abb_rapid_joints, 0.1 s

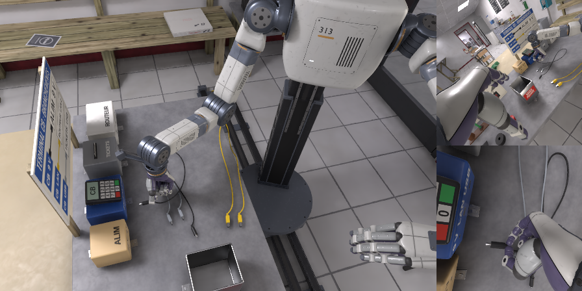R joints 14 14 24 87 10 -103 152, 499 -460 860, 65 6 -76, -76 -3 -65, 0, tips 16 35 106, 20 49 107, 7 45 63, -10 42 56, -22 41 51. L joints 74 20 -46 49 107 -90 -62, 651 93 1179, -11 -33 -94, -2 94 -33, 96, tips 15 12 123, 21 -106 124, 4 -106 125, -13 -107 122, -28 -104 102. Torso joints 818. Base. Camera 956 -214 1774, -63 -7 -77, -18 98 6
T_ROB_R: MoveAbsJ [14.3,14.4,24.3,87.3,10.2,-103.5,152.1], vmax, fine, tool0;
T_ROB_R: g_MoveTo 0.0;
T_ROB_R: Set_thumb [16.2,35.4,106.4];
T_ROB_R: Set_index [19.6,49.1,106.8];
T_ROB_R: Set_middle [6.6,44.5,62.8];
T_ROB_R: Set_ring [-9.8,42.3,55.9];
T_ROB_R: Set_little [-21.9,41.4,51.0];
T_ROB_L: MoveAbsJ [74.3,20.4,-45.7,49.1,106.9,-90.0,-61.5], vmax, fine, tool0;
T_ROB_L: g_MoveTo 96.0;
T_ROB_L: Set_thumb [15.1,12.0,123.1];
T_ROB_L: Set_index [21.1,-105.7,124.2];
T_ROB_L: Set_middle [4.0,-106.2,125.3];
T_ROB_L: Set_ring [-12.5,-106.9,121.6];
T_ROB_L: Set_little [-28.1,-104.4,102.2];
Set_torso [818.1];
Set_base [0.0,0.0,0.0];

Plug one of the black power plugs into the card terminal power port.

T_ROB_R: MoveAbsJ [16.3,15.9,25.2,82.3,10.2,-101.1,151.4], vmax, fine, tool0;
T_ROB_R: g_MoveTo 0.6;
T_ROB_R: Set_thumb [20.4,55.4,94.2];
T_ROB_R: Set_index [23.8,32.7,94.4];
T_ROB_R: Set_middle [6.5,44.5,62.7];
T_ROB_R: Set_ring [-9.9,42.4,55.8];
T_ROB_R: Set_little [-21.1,40.6,51.6];
Set_base [0.1,0.1,0.0];
